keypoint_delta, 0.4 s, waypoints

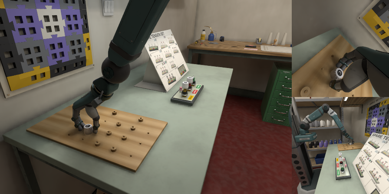R -188 348 511, 0 100 0, -92 0 40, 38, tips 15 20 125, 24 73 126, 7 73 125. Base. Camera 375, 0 42 91, 100 0 0

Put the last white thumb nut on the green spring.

R500502500490500505510500496t500506500i500494500m500495500 B500500500
